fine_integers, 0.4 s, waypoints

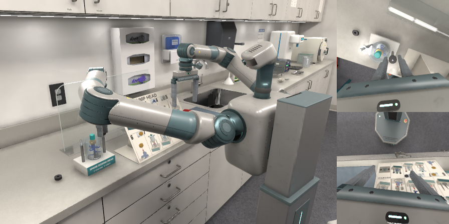R 435 79 235, 0 0 -100, 0 100 0, 128. L 517 499 149, -1 0 -100, 65 -76 0, 37. Base. Camera -480 891 615, 75 -57 -34, -61 -79 0
43475,7927,23493,-6,-31392,27,12800,51746,49931,14943,-29472,-10829,95,3706,0,0,0

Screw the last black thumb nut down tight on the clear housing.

43461,7936,23495,-4,-31395,44,12800,51668,50734,20610,-29301,-11201,21,3934,-13,-11,3
